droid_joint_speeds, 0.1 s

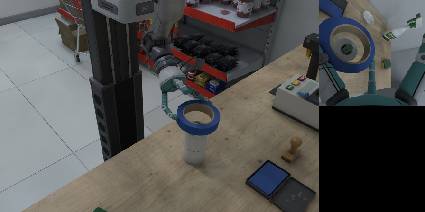R joints 20 84 131 -97 71, 433 -134 183, 83 -30 -47, -18 -94 29, 119, tips 0 -95 105, 81 47 107, -22 12 122. Torso joints 941. Camera 804 -549 627, -59 53 -61, 66 75 0

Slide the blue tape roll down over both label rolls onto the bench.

[0.01, 0.47, -0.34, -0.35, 0.06, 0.05, 0.000, 0.000, 0.000, 0.000, 0.000, 0.000, 0.000, 0.000, 0.000, -0.001]
